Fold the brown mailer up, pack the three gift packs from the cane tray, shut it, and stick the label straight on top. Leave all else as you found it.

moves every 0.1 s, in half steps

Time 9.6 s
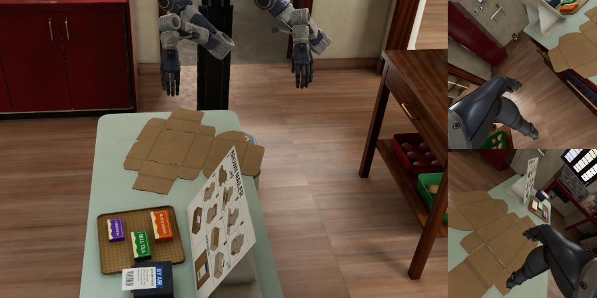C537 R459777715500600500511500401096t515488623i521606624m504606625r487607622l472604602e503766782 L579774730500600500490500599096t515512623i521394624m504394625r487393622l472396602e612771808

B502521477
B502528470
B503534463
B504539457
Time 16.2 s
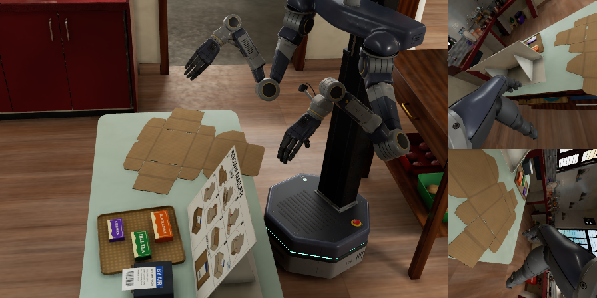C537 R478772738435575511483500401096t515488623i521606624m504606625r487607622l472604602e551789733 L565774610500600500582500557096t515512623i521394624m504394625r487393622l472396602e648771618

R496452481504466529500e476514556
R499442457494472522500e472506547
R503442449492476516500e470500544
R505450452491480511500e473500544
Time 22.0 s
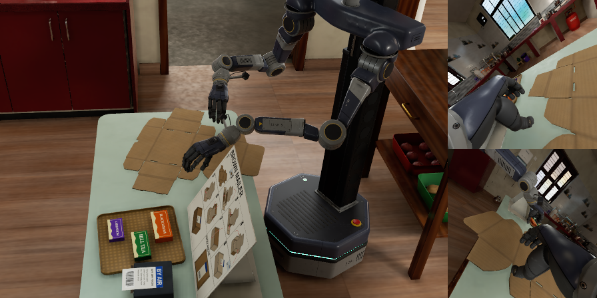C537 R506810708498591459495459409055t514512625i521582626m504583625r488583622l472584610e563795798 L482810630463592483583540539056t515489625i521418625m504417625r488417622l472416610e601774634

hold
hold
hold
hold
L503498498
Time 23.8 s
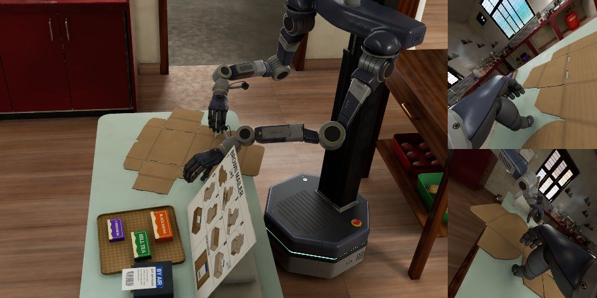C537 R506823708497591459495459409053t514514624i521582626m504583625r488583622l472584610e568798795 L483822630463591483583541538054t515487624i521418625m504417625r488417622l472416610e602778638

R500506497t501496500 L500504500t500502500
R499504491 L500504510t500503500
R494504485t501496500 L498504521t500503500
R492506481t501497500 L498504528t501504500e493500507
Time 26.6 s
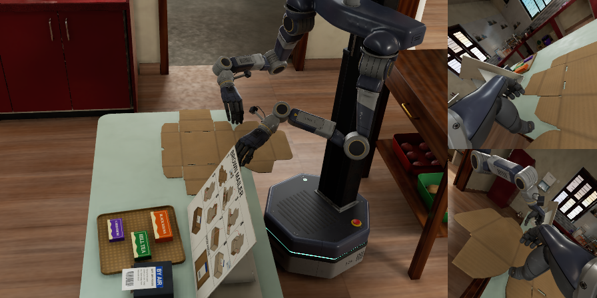C537 R522812715511591461526459412060t518507625i521582626m504583625r488583622l472584610e565794802 L524812645470591472566541563064t513497624i521418625m504417625r488417622l472416610e629798652

R505410528e475478527 L510410473
R504442516 L507442485t501495500
L504480495
hold
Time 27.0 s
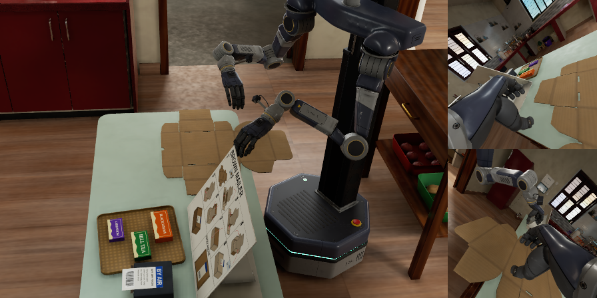C537 R522800718511591461526459412056t515511625i521582626m504583625r488583622l472584610e561791806 L525800641470591472566541563056t515489624i521418625m504417625r488417622l472416610e626795647

R503500500 L502500499
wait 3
R502500499
L503502500
hold
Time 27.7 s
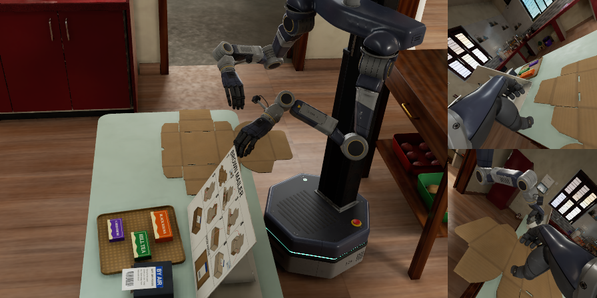C537 R522800718511591461526459412056t515511625i521582626m504583625r488583622l472584610e561791806 L525800641470591472566541563056t515489624i521418625m504417625r488417622l472416610e626795648

hold
hold
R471510518524508503500t500504500i500496500m500495500r500495500l500497500 L540504481513518481500t500492500i500508500m500508500r500508500l500507500
R437520535546514506500 L580508465528536463500t500488500i500512500m500512500r500512500l500510500
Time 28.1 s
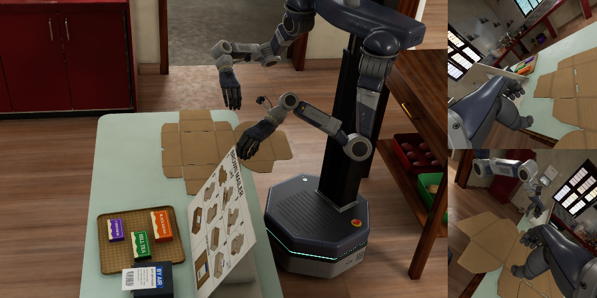C537 R517802722509596472522471407052t515513625i521580626m504580625r488580622l473582610e558789807 L531801638478596481575529560047t515485625i521422625m504422625r488421622l472420610e629796647

R425516546544516513500t500504500l500497499 L594508460535542460500t500489500i500512500m500512500r500512500l500509499e556488465
R422510556531518519500t500507499i500496499m500498499r500499500 L591508462534544461500t500498500i500501500m500501500r500506500l500506499
R421506564522518524500t500501500i500500499m500499500e486468525 L580506467529544472500t501488497i500506499m500503499r500504500l500505500
R420506567517518524500i500501500e496474525 L565504473525540487500t500497500i500503500m500503500
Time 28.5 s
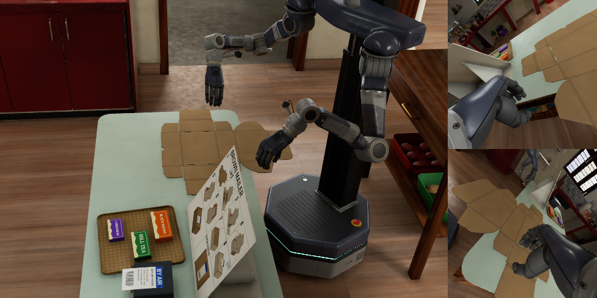C537 R498805735492600495512496401045t515517625i521577625m504577625r488578622l473580609e548779813 L550803632499600508594498534027t515473623i521431625m504429625r488431622l472429609e641793641

R423512558511516519500m500501500e492482513 L539500482519536513500t500499500i500501500m500502500
R426524538507512507500t500499500 L513496488515534538500t501491498i500505499m500503499
R432544505502508489500 L499496491513530552500t500500501i500501500m500501500
R442556478496506474500 L491498494510526559500t501493498i500504499m500502499
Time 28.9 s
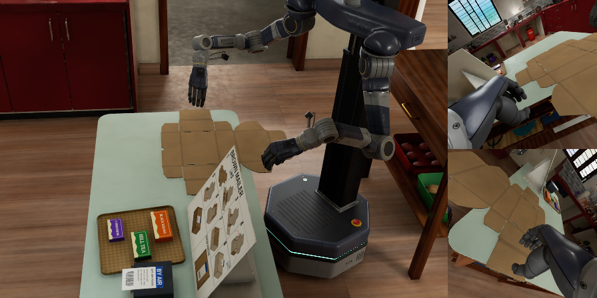C537 R482812740494600499503499400047t515516625i521578625m504578625r488578622l472580609e543776812 L552803630473594522596525511021t515470624i521435625m504432625r488432622l472430609e649797650

R466538477498504480500 L488500494510526562500t499505501i500498501m500500501
R491512491 L493504500510526562500
R504498499498500501500 L513516518506524560500
L534530537502522558500
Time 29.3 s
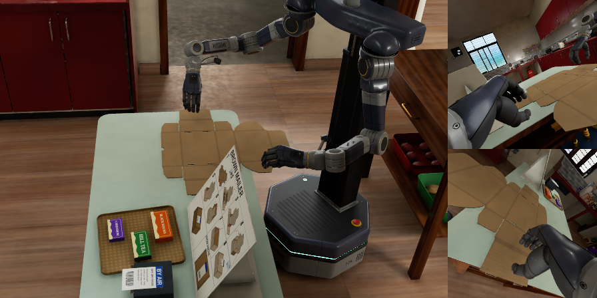C537 R479816738500600498502498400047t515516625i521578625m504578625r488578622l472580609e538775808 L551805633439572534575566497025t515473624i521433626m504432626r488432622l472430609e649802666

L551546557499520557500
L562560573496518557500
L568566581494518556500
L566560578493518552500
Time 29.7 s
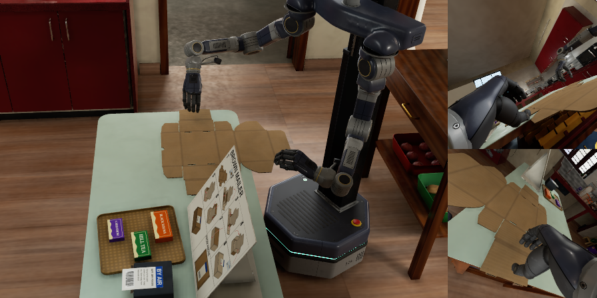C537 R479816738500600498502498400047t515516625i521578625m504578625r488578622l472580609e538775808 L563816649418541541539591487025t515473624i521433626m504432626r488432622l472430609e640804689

L542536549496514532500
L516512516
hold
hold
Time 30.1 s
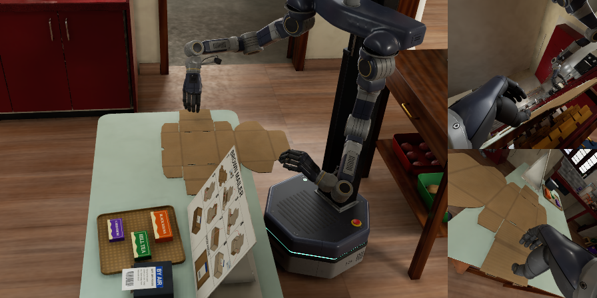C537 R479816738500600498502498400047t515516625i521578625m504578625r488578622l472580609e538775808 L566819653417534544530594484025t515473624i521433626m504432626r488432622l472430609e639804690

hold
hold
R503518500 L502550503
R503536500 L502598506
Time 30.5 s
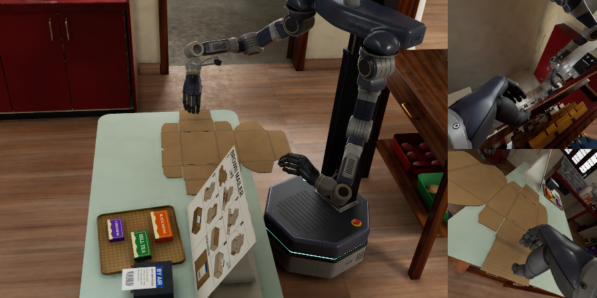C537 R479819738500600498502498400047t515516625i521578625m504578625r488578622l472580609e538776808 L566827654417534544530594484025t515473624i521433626m504432626r488432622l472430609e641804688

R502536499 L502610506
R503530498 L500606507
R503526500e503502498 L490594517
R503522500 L476576535
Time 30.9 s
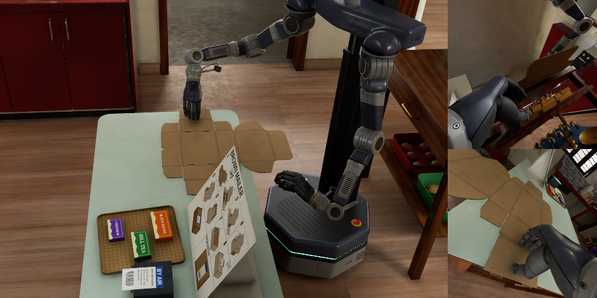C537 R480825738500600498502498400047t515516625i521578625m504578625r488578622l472580609e540778806 L564849657417534544530594484025t515473624i521433626m504432626r488432622l472430609e646803669

R501518502 L457550560e473496465
R501524502 L442528581
L438516591
R502524503499500498500t499501500 L439508598
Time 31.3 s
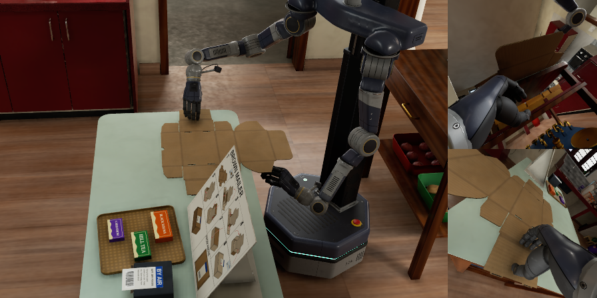C537 R479825738499600499502499400048t516515624i521578625m504578625r488578622l472580609e539778806 L552855674417534544530594484025t515473624i521433626m504432626r488432622l472430609e640803666

L451502604
L468494609
L476484608
Ri500499500 L480474603
